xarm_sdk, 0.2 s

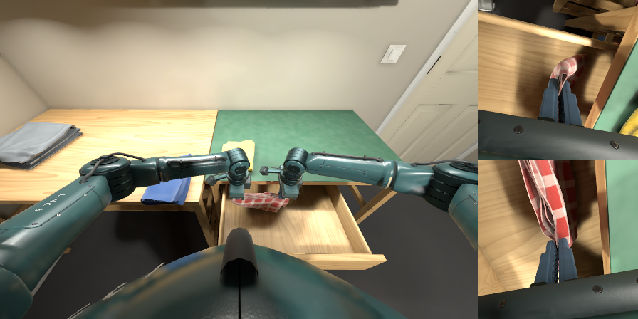R 456 -163 775, 10 0 -100, 100 -1 10, 4. L 455 8 773, 8 1 -100, 100 -1 8, 4. Base. Head 0 45. Camera 111 0 1314, 71 0 -71, 0 -100 0
right.set_servo_cartesian([455.6, -163.5, 774.7, 174.5, -0.3, 89.2])
right.set_gripper_position(32)
left.set_servo_cartesian([454.8, 8.4, 772.8, 175.2, -0.8, 89.3])
left.set_gripper_position(31)
base.move(0.0, 0.0, 0.0)
head.move(0.1, 45.1)

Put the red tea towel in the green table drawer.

right.set_servo_cartesian([440.4, -163.5, 764.4, 176.0, -0.2, 89.2])
right.set_gripper_position(5)
left.set_servo_cartesian([439.4, 8.4, 763.4, 176.4, -0.8, 89.3])
left.set_gripper_position(0)
head.move(0.1, 45.0)
